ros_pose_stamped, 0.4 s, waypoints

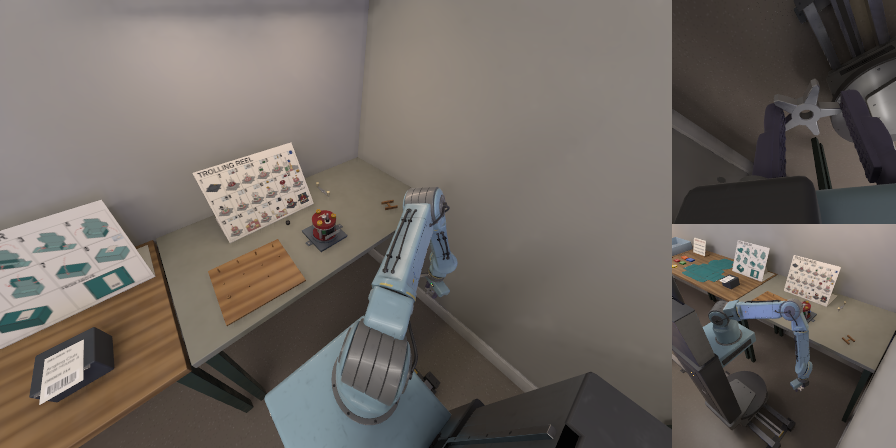R 160 -496 630, -1 0 -100, -94 34 0, 39. Base. Camera 5 135 1512, 57 -44 -70, -61 -79 0
pose: {position: {x: 0.1604, y: -0.4959, z: 0.6302}, orientation: {x: 0.574, y: -0.819, z: 0.000, w: 0.003}}
gripper: {position: 0.0392}
base: {forward: 0.0000, left: 0.0000, turn_left: 0.000}

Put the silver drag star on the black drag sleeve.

pose: {position: {x: 0.1742, y: -0.4872, z: 0.7952}, orientation: {x: 0.639, y: -0.769, z: -0.001, w: 0.006}}
gripper: {position: 0.0299}
